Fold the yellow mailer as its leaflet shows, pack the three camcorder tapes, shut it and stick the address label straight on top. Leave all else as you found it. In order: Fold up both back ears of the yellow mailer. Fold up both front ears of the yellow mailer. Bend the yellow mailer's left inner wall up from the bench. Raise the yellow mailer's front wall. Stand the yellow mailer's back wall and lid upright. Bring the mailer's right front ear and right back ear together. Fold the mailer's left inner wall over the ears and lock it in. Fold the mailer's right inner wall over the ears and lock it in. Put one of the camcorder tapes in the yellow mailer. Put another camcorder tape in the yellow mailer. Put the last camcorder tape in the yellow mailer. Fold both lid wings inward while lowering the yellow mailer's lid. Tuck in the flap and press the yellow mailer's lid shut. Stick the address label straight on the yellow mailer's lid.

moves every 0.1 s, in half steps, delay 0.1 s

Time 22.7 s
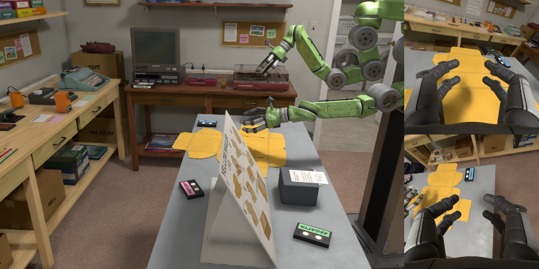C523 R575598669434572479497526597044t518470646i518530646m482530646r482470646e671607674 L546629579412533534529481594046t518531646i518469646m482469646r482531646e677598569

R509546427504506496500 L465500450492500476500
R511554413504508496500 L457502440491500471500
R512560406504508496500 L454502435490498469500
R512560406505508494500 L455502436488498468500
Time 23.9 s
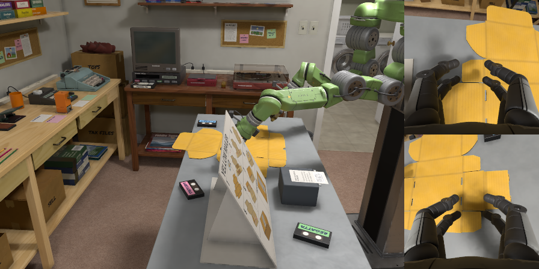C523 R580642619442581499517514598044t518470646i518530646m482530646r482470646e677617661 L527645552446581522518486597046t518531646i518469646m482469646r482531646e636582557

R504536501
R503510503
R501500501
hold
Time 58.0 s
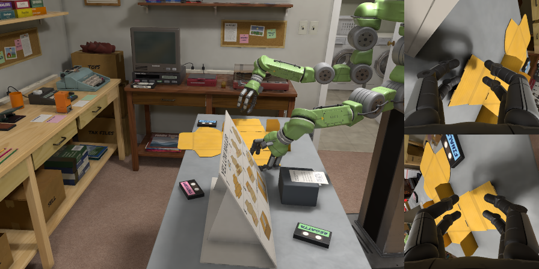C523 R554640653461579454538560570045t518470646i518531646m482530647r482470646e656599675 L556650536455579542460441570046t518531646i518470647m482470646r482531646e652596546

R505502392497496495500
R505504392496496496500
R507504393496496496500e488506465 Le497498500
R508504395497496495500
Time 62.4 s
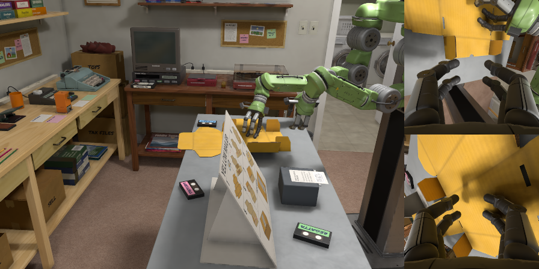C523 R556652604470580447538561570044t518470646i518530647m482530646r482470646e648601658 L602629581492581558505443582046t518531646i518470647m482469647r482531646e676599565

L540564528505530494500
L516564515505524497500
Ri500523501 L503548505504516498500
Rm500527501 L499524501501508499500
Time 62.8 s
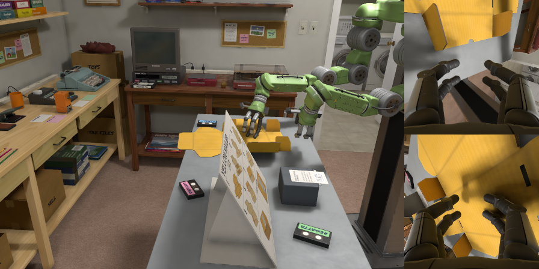C523 R556652604470580447538561570045t518470646i518530647m482530646r482470646e648601658 L607639583503580561516440578046t518531646i518470647m482469647r482531646e677602566

hold
hold
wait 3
L496500502
Rm500527501
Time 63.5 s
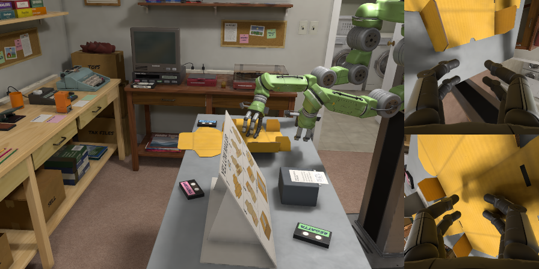C523 R556652604470580447538561570045t518470646i518530647m482530646r482470646e648601658 L607640583504580560516440578046t518531646i518470647m482469647r482531646e677603566

hold
L497502503
hold
Rm500528501 L497504503
L493518502
L489532501500502500500
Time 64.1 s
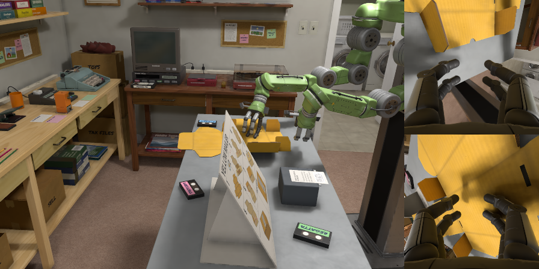C523 R556652604470580447538561570045t518470646i518530647m482530646r482470646e648601658 L606641583504580560516440578046t518531646i518470647m482469647r482531646e676604566

L487532502
L490526502
L490514502
L487504502
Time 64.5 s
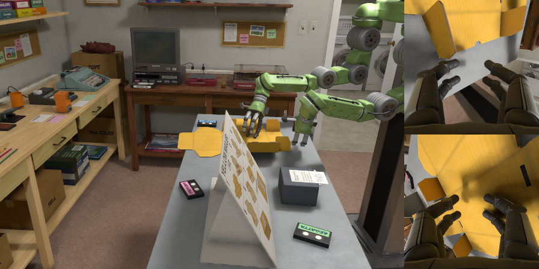C523 R556652604470580447538561570045t518470646i518530647m482530647r482470646e648600658 L604647583505579561517440578046t518531646i518470647m482469647r482531646e674606566

L482498502499500501500
L476494503500500503500
L475486501500500508500i500497500
L476482503501500511500i500493501
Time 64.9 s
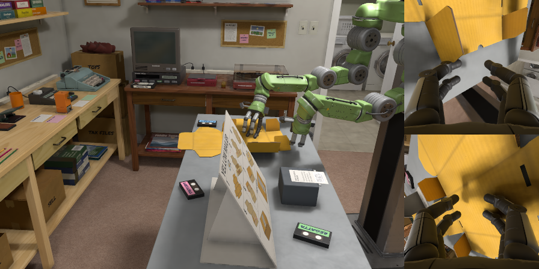C523 R556652604470579447538561570045t518470646i518531647m482530647r482470646e648601658 L601646583503580561518440578038t518531646i518477646m482469647r482531646e672606565

Rm500529501 L472480502502500513500i500489501
L469480502502502515500i500488501
L463480502502502518500i500486501
L458484502504502520500i500486502
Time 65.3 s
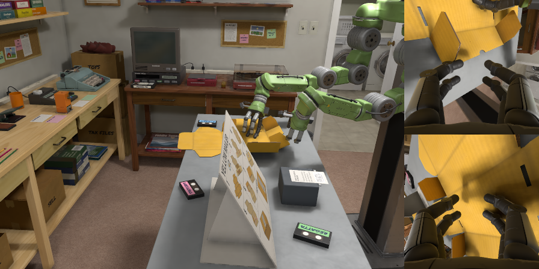C523 R556652604470579447538561570045t518470646i518531647m482530647r482470646e648601658 L595640583493579561525442578039t518531646i518476645m482469647r482531646e672606565

L455490503505502518500i500485502
L455498503504500517500i500485502
L453504501502500513500i500485502
L452508503502502507500i500484502
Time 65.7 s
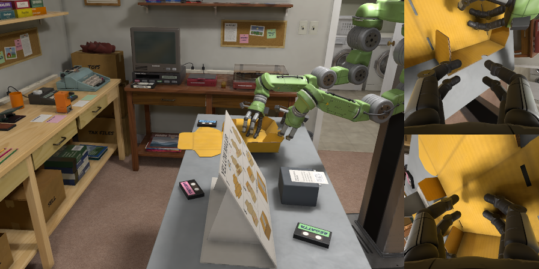C523 R556652604470579447538561570045t518470646i518531647m482530647r482470646e648601658 L587638583484576563531444576042t518531646i518473645m482469647r482531646e668608564

L455514503i500484503
L465516503501500501500
L496510504
L530500505501500496500
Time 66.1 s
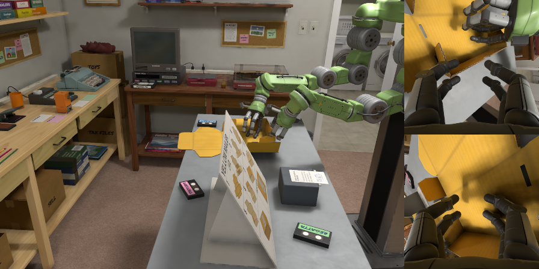C523 R556652604470579447538561570045t518470646i518531647m482530647r482470646e648600658 L580638583482575563534444576047t518531646i518468647m482469647r482531646e664608563

Re504510501 L548498506500500492500i500490501e534508507
L554500505501500487500
L551498506501500484500i500493500
Ri500522501 L540490503501500484500
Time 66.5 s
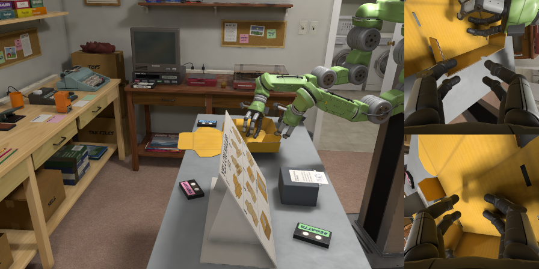C523 R556652604470579447538561570045t518470646i518531647m482530647r482470646e648600658 L590636584485577563531444576052t518531646i518464648m482469647r482531646e671608565

L496464499501498496500i500499500
L452444494502496510500i500506499
Ri500521501 L418454496504496517500i500509499
L402478498502496518500i500508499
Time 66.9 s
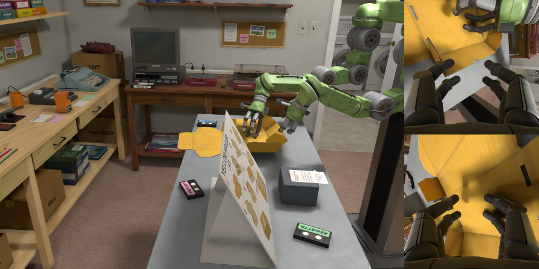C523 R556652604470579447538561570045t518470647i518531647m482530647r482470646e648600658 L586628583483576563530443576053t518531646i518463647m482469647r482531646e666603563

Rm500529500 L395490500501494520500i500505499
L394496502501492520500
L394498502501492520500
L395498500501492520500i500501500
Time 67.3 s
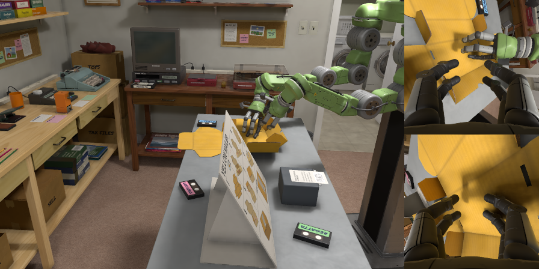C523 R556652604470580447538561570045t518470646i518531647m482531647r482470646e648600658 L564626583471572564535446576046t518531646i518469646m482469647r482531646e652601561

L394500502500492521500
L395500503500492521500
L395500503500492521500
Ri500520502 L397504502500490521500
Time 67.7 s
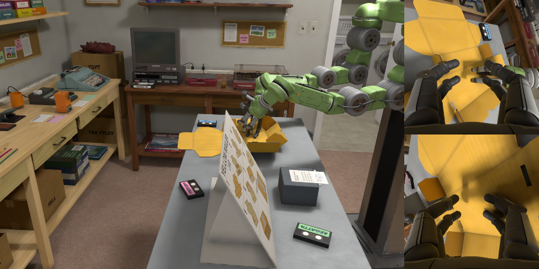C523 R556652604470580447539561570045t518470646i518531647m482531647r482470646e648600658 L538625583458565563539451578046t518531646i518470646m482469647r482531646e639596560

L409526502500490521500
Rm500528500 L428552503500492521500
L458566502500492518500
L483564501498492514500
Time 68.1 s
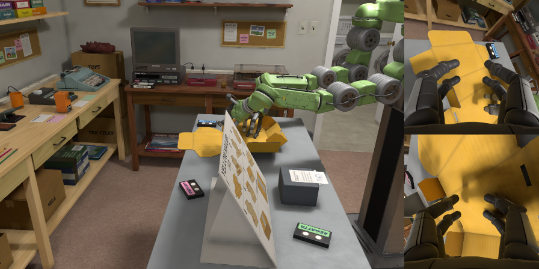C523 R556652604470580448539561570045t518470647i518531647m482531647r482470646e648600658 L524631583447559561542455579046t518531646i518470646m482469647r482531646e632595560

L497544500
Ri500519501
hold
hold
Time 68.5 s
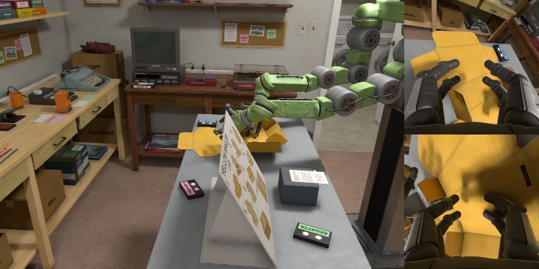C523 R556652604470580448539561570045t518470646i518531647m482531647r482470646e648600658 L523638583443557559541457580046t518531646i518470646m482469647r482531646e634599560

hold
hold
L500520503501500501500
L503536500
L506536500
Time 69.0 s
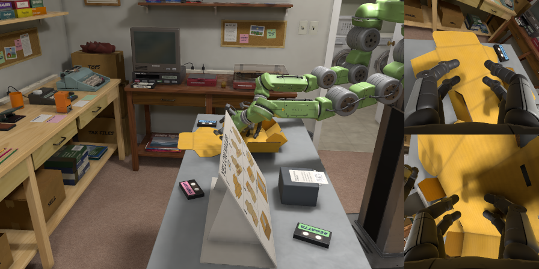C523 R556652604470580448539561570045t518470646i518531647m482531647r482470646e648600658 L523641583443556560542457580046t518531646i518470646m482469647r482531646e634600560

L507520501
Ri500519502 L519508503
L527498503
L527486503
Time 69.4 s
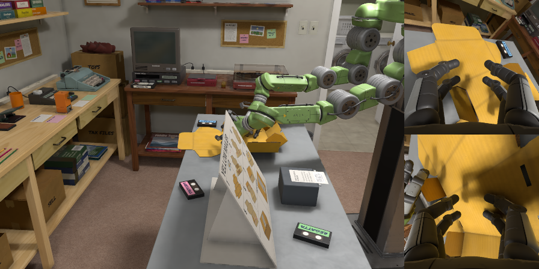C523 R556652604470580448539560570045t518470646i518531647m482531647r482470646e648600658 L526644583442556560542457580046t518531646i518470646m482468647r482531646e638604560

L529480504
L533478505m500505499
Ri500518501 L539480505
L544484505m500508498
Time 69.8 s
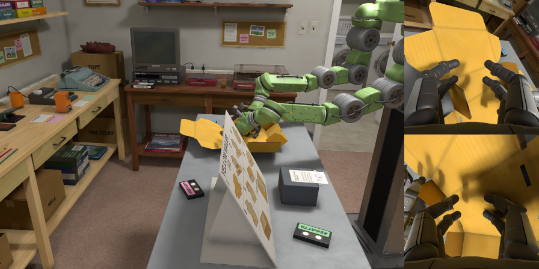C523 R556652604470580448539560570045t518470646i518531647m482531647r482470646e648600658 L531638583442555560543458580046t518531646i518470646m482465648r482531646e644607561

L547490504m500508498
Ri500518502 L550496504m500507498
L550502504m500505499
L550508504
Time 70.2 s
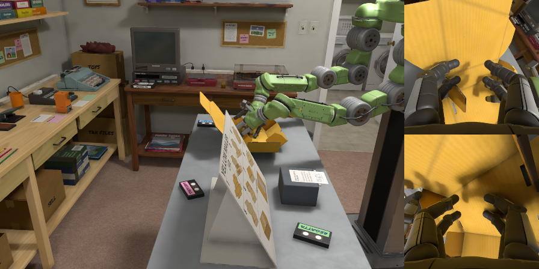C523 R556652604470580448539561570045t518470646i518531647m482530647r482470646e648600658 L540634583442556559542459581046t518531646i518470646m482472645r482531646e652611562

L547514504
L544520505m500500501
L539526505m500498501
L524528506i500497501m500496501
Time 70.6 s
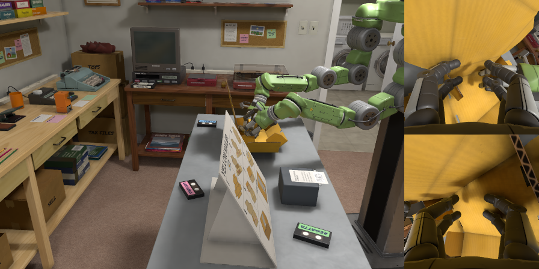C523 R556652604470579447538561570045t518470646i518531647m482530647r482470646e648600658 L551634583441555559542459581042t518531646i518473646m482476645r482531646e661615564

L512528505i500496501m500494502
Li500494501m500492502
Li500493502m500490503
Li500492502m500488503
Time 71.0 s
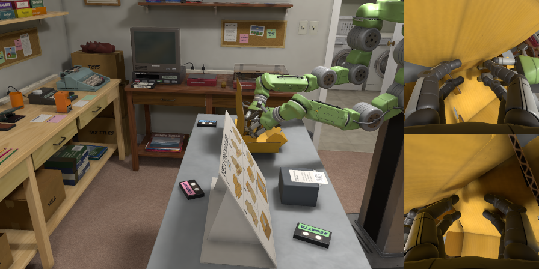C523 R556652604469579447538561570045t518470646i518531647m482530647r482470646e648600658 L553635584441556559542459581042t518531646i518473646m482477645r482531646e662616564

Lm500487503
R507536507 Li500491502m500485503
R506524508 Li500491502m500484503
R506510508501500496500 Li500490501m500483502
R508494515 Li500490501m500482502
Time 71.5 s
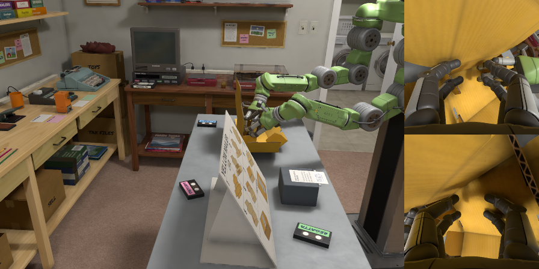C523 R556651605470580448539561570049t518470646i518534648m482535647r482470646e648600659 L553635584441556559542459581043t518531646i518472647m482476646r482531646e662616564

R514480520501500499500t500503500i500503500m500510501r500502500 Lm500481502
R532466518504498501500t500505500i500490498m500492499r500504500 Li500490501m500479502
R547454513509496508500i500494498m500493499 Lm500478502
R549454509516492512500t500505500i500492499m500492499r500504501 Li500491501m500477503
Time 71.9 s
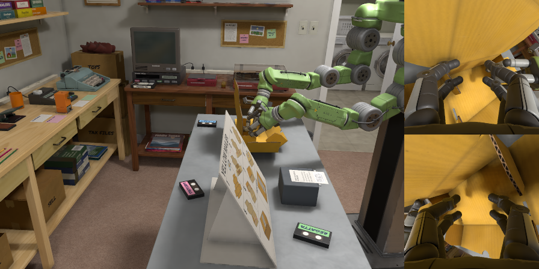C523 R562644608469581450537559572045t518474646i518534647m482539647r482473646e656599661 L552635584442556559542459581046t518531646i518470646m482475645r482531646e662616564

R541460508525488514500t500505500i500491499m500492499r500504500 Lm500477503
R533462511528486514500i500488499m500488499r500504500 Lm500477502
R529464515528486514500i500489500m500488500r500504500 Lm500477502
R527466521528486514500i500495500m500488500 Li500493501m500476502
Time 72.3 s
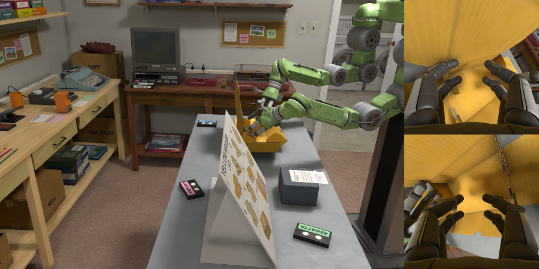C523 R571636611463585462524548585030t518479646i518525646m482529646r482477646e664597661 L553635584442556559542459581047t518531646i518468647m482473646r482531646e662616564

R525468525529486513500i500496500m500495500 Lm500475502
R523476534530486511500i500498500m500495500e513492501 Li500494501m500474502e499518499
R521486540530484511500t500504499i500494499m500497499r500505499 Lm500474502
R514496545530484511500t500501500i500499500m500498500r500501500 Li500495501m500474501
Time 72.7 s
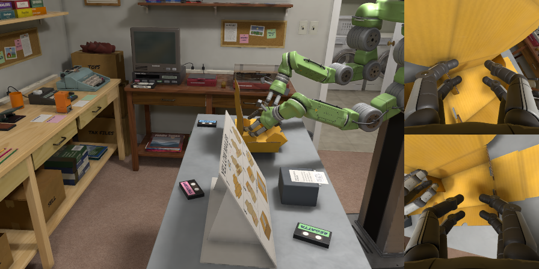C523 R577630620458588478508527596023t518480646i518520646m482521646r482480646e670597661 L553634584442556559542459581048t518531646i518467647m482472646r482531646e662617564

R511504545530486508500 Lm500473501
R506506538524488506500r500498500 Li500496501
R503508530520492505500t500499500 Lm500472501
R500506518511496502500r500499500 Li500497501
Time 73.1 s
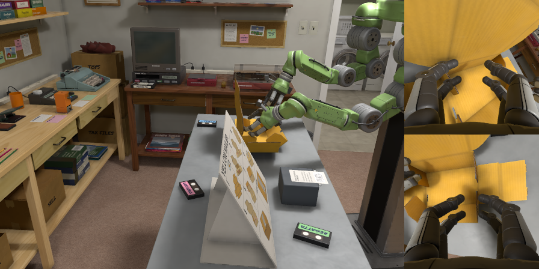C523 R579630628455588489500512599024t518480646i518520646m482521646r482479646e673599663 L553634584442556559542459581048t518531646i518467647m482472646r482531646e662617564

Rt500499500 Lm500472501
Li500498500m500471501
hold
Li500498500
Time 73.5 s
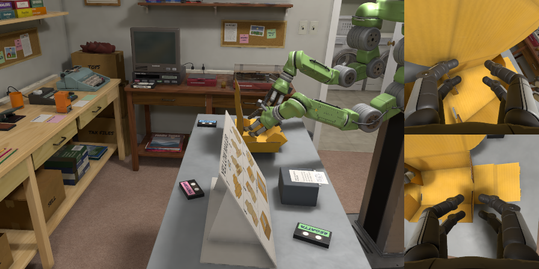C523 R579631629455589490499511599025t518479646i518520646m482521646r482479646e674600663 L553634584442556559542459581047t518531646i518468647m482472646r482531646e662617564

Li500499500
R494504497 Lm500470500
R493504496
R493504496 Lm500469500
Li500499500
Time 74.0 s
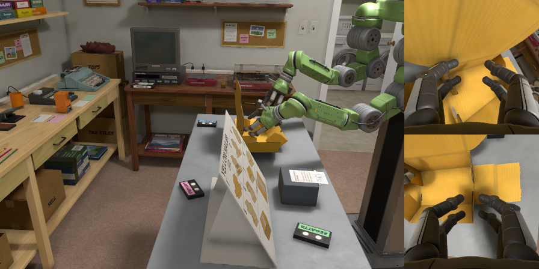C523 R578631628455589490499511599025t518479646i518520646m482521646r482479646e673600663 L553634584442556558542459581047t518531646i518468647m482471647r482531646e662617564

Li500501500
hold
R493506499501500501500
R489516498502500507500t500505499i500493498m500493498r500507498e504524501 Lm500469500e499502499
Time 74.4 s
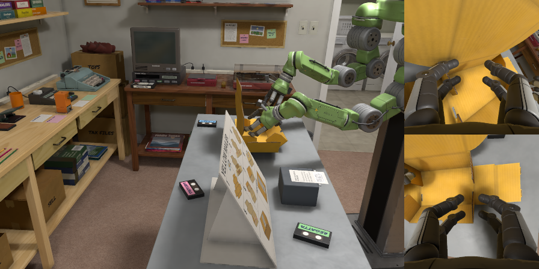C523 R578631628455589490499511599025t518479646i518520646m482521646r482479646e673600663 L553634584442556558541459581047t518531646i518469647m482470647r482531646e662617564

R484524497501500511500t500503500i500497500m500497500r500503500
R484528497501500511500t500504500i500497500m500496500r500504500
R486524498499500510500t500505499i500492498m500492498r500508498
R489522498499500510500t500499501i500501501m500501501r500499501
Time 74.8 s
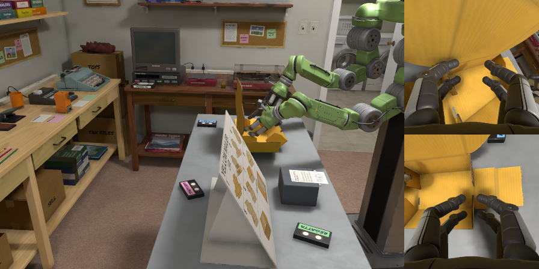C523 R576636628447585491499510599016t518484646i518516646m482516646r482484646e675605663 L553634584442556558541459581046t518531646i518469647m482470647r482531646e662617564

R489518498500500508500t500503501i500497501m500497501r500503501 Li500501499m500469500
R490510496t500503501i500498502m500498502r500502502
R493508499t500505500i500496500m500496500r500504500 Li500501500
Rt500506500i500494500m500494500r500506500
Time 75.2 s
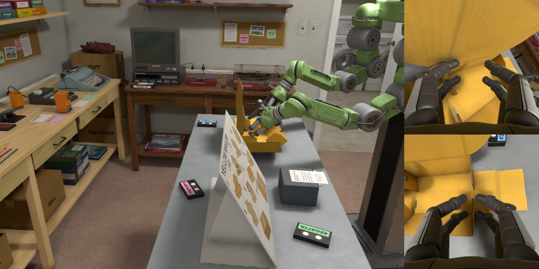C523 R574638628444582491498510599010t518487647i518513647m482514647r482487647e676607664 L553634584442556558541459581045t518531646i518470646m482470647r482531646e662617564

R496504499t500505500i500494500m500494500r500506500 Lm500468500
Rt500505500i500495500m500495500r500505500
R494502497t500505500i500495500m500494500r500506500
R491504498t500512493i500482490m500482490r500518490
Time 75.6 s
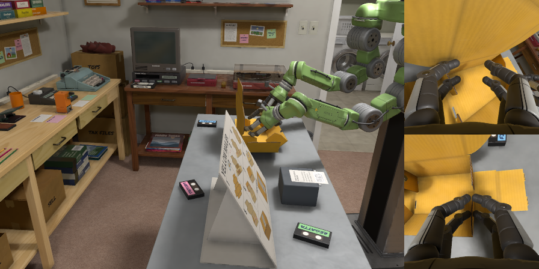C523 R574638628444582491498510599000t518493647i518507647m482509647r482492647e676607664 L553634584442556558541459581045t518531646i518470647m482470647r482531646e662617564

R487504499500502500500t500523485i500467477m500466477r500534477
R482506500t500522485i500467476m500466476r500534476 Li500499500
R474508499499500501500t500515491i500478486m500475485r500524485 Li500498500m500474499
R467512498t500507496i500487493m500485492r500515492 Lm500477499
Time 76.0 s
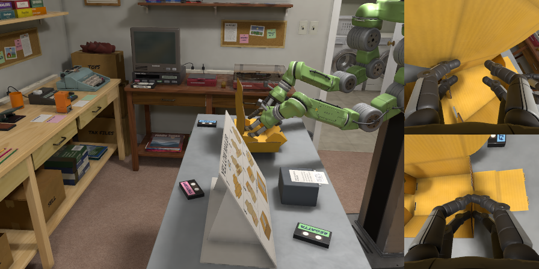C523 R572638628444582491499510600000t518495645i518505645m482506646r482494646e674607663 L553634584441556558541459581044t518531646i518471646m482463648r482531646e662617564

R464518498t500500499i500498498m500495497r500505497 Li500497500m500479499
R463526496500500503500t500498500i500501500m500497499r500503499 Lm500481499
R463530499 Lm500482500
R466534499 Lm500483500
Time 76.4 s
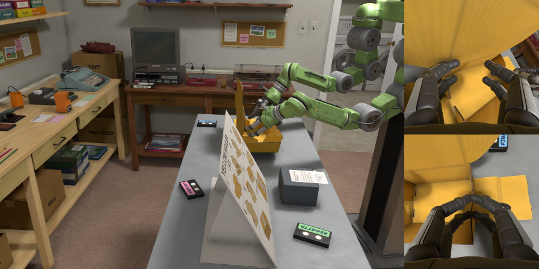C523 R565641628442581491499511599000t518492645i518506646m482507646r482492646e669608662 L553634584441557558542460582044t518531646i518471646m482463648r482531646e662617564

R473532500501500501500t500508495i500488493m500485493r500516492 Li500497501m500484500
R484524499t500520488i500472481m500469481r500532480 Li500496501m500485500
Rt500528481i500463469m500459468r500542467 Lm500486500
Rt500520487i500471479m500467477r500535476 Lm500487501
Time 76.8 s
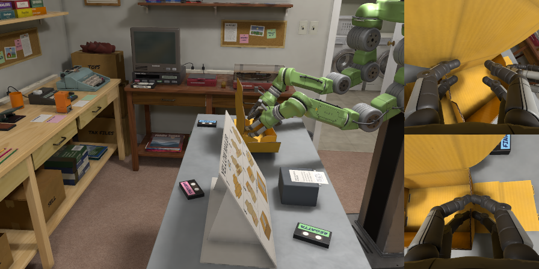C523 R561645628442581491498510599000t518494644i518504644m482506645r482493646e667608661 L553634584441557558542460582044t518531646i518471646m482464647r482531646e662617564

R497508500500500500500t500513492i500480487m500475485r500527484 Li500495501m500488501
Rt500506496i500489494m500484492r500518491 Lm500489501
Rt500499499i500499499m500493497r500509496 Lm500489501
Rt500496501i500504502m500498500r500504499 Li500494501m500489501
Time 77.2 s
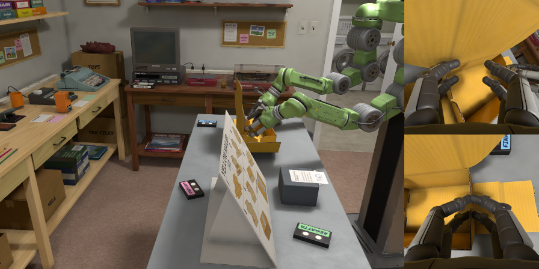C523 R561645628441581491498510599000t518493644i518505644m482506645r482492646e668608661 L553634584441556558542460581044t518531646i518471646m482467647r482531646e662617564

Rt500496501 Lm500490501
Rt500498501m500497499
Rt500511495i500484492m500480490r500521489 Li500493501m500490501
Rt500524486i500468477m500465476r500536475 Lm500490501
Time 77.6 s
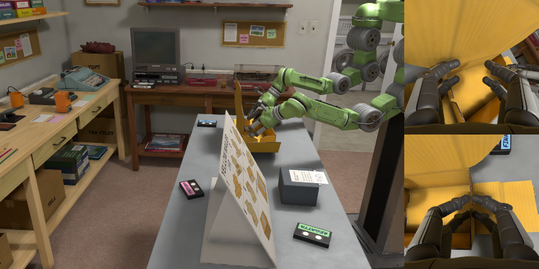C523 R561645628441581491498510599002t518490644i518508645m482507646r482492646e668608661 L553634584441556558542460581044t518531646i518471646m482468647r482531646e662617564

Rt500528481i500463469m500458467r500543466 Lm500490501
R497512500500500503500t500520487i500472479m500466476r500536475 Li500492502m500490501
R494528500499498507500t500513492i500480487m500474484r500528483
R493536499500498508500t500507497i500489494m500482491r500520490 Lm500490501
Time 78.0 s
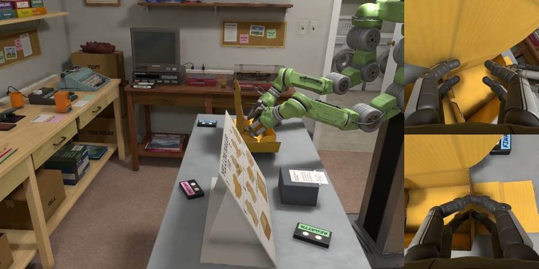C523 R561645628440579490498511599000t518494642i518503642m482505645r482493646e669610661 L552634584441556558542460581044t518531646i518471646m482469647r482531646e662617564

Rt500500499i500500501m500492497r500510496e509530502
R497530500t500496502i500507505m500498500r500504499 Li500492501m500491500
Rt500496501i500507504m500498499 Li500492501m500493500
Rm500497499
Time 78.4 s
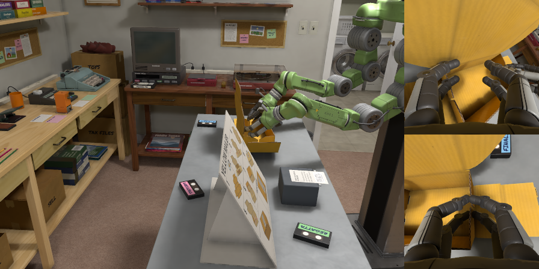C523 R560646627436576490497511599000t518489644i518503641m482507646r482492646e670612662 L553634584441556559542460581045t518531646i518470647m482468647r482531646e662617564

Rt500504498i500502502m500491496r500511496
Rt500517491i500486492m500474485r500528484 Li500491501m500493501
Rt500527483i500473479m500461471r500541470
Rt500523484i500475481m500463473r500539471 Lm500494501
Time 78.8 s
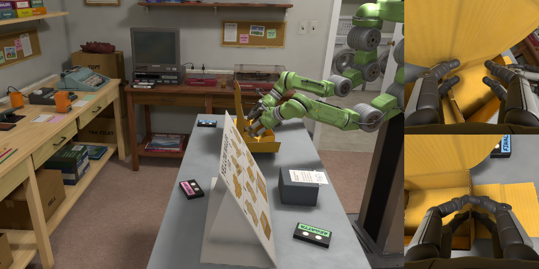C523 R560646627436577490497511599000t518492643i518501640m482505644r482493645e670612662 L553635584441556558542460581044t518531646i518471646m482468647r482531646e662617564

Rt500515490i500484490m500471482r500532480 Li500490501
R497526500501500499500t500523484i500474481m500462472r500540470
Rt500526483i500471478m500460469r500542467
R499524501502498486500t500527483i500470478
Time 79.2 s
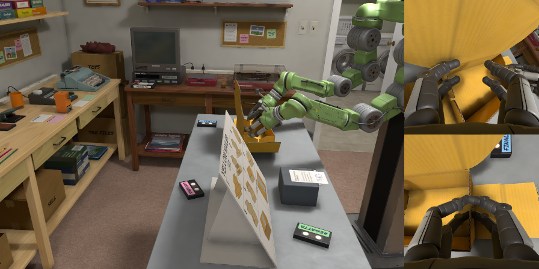C523 R560647627437577490497511599000t518492642i518501639m482505644r482493645e670612662 L553635584441556559542460581045t518531646i518470646m482469647r482531646e662617564

R499520501501498472500t500528484i500469479 Li500490502m500494501
R500520500501498474500 L495516506i500489502
Rt500529483i500469479 L495504512503498494500
Ri500468478 L496488513
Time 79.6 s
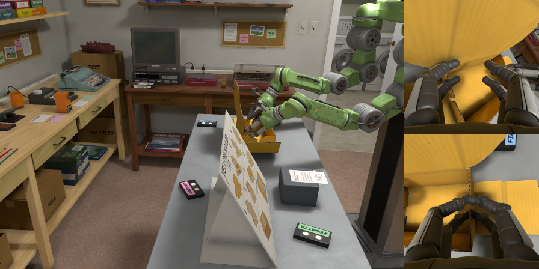C523 R560646627446584489497511599000t518492643i518501639m482505644r482493645e664608660 L553634584441556558541459581047t518531646i518468647m482467647r482531646e662617564

Rt500530482 L495474506t500499500i500496501m500499500r500499500
Ri500467478 L496472475501496493500t500493500i500510499m500510499r500493500
L501482436499488486500t500490500i500513499m500513499r500490500
Ri500467477 L505490413496484483500t500496500i500514499m500513499r500496500
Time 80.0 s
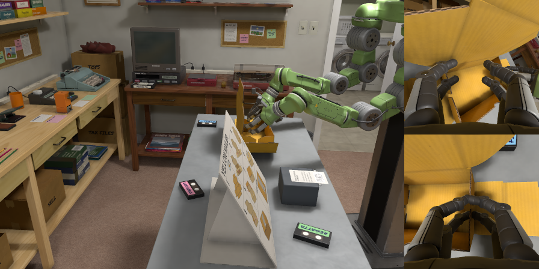C523 R560646627446583489497511599000t518492644i518500640m482505644r482493645e665608660 L553629576442561555533456584035t518523646i518473647m482473647r482524646e660614562

Rt500531481 L505494410495482482500t500496500i500506499m500506499r500496500
Ri500467476 L506496412495482482500t500499500i500503499
L508498413495482482500t500491498i500511497m500510497r500488497
Re496500499 L512502414495482482500t500498500i500502500m500502500r500498500e490486472
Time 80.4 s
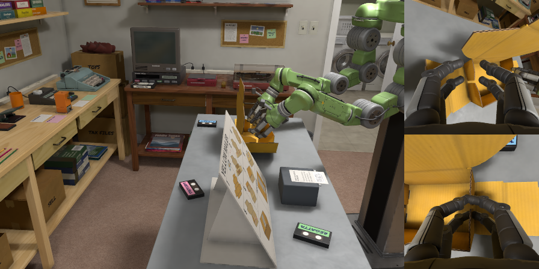C523 R560646627446583489497511599000t519492645i518500640m482505644r482493645e665608660 L555628557444570545516456588021t518518646i518482645m482481645r482518645e658609556

L518508414493482483500t500494499i500509498m500509498r500492498
L524512417493482483500t500503501i500497501m500497501r500504501
Ri500466476 L525516421493482483500i500497501m500497501r500503501
L523530424495490482500
